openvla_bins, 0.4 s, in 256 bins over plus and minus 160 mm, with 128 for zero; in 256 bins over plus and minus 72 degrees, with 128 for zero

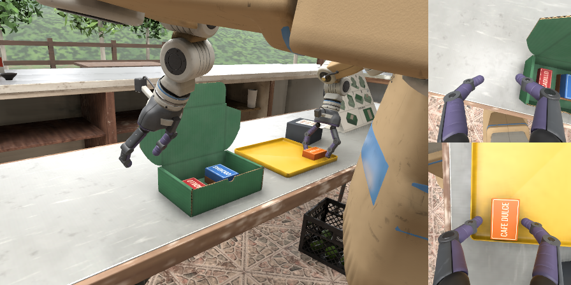R 368 30 1063, -25 96 8, -62 -23 75, 72, tips 0 -40 146, 0 48 147. L -144 27 613, -44 68 59, 60 -27 75, 58, tips 0 37 146, 0 -37 147. Base. Camera 1183, 4 -95 -32

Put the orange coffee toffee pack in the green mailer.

128 131 130 132 128 131 127 128 128 128 128 123 128 128 128 128 128 128 128 117 128 128 128 128 128 128 128 128 128
